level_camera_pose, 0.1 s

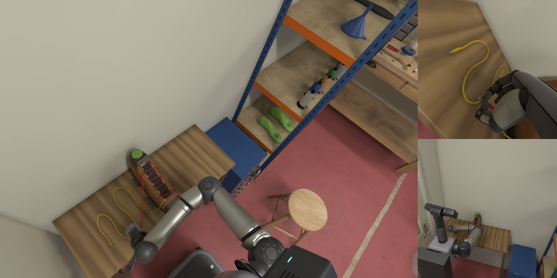R -133 1011 137, 10 99 12, -73 -1 68, 0, tips 15 31 90, 16 45 92, 5 37 54, -8 36 48. Base. Camera 1043, 14 84 52, 99 -17 0
R467753284510599512427499568000t500500500i500500500m500500500r500500500 B500500500

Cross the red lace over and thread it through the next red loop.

R474757291502600502427500568000t501504498i501497498
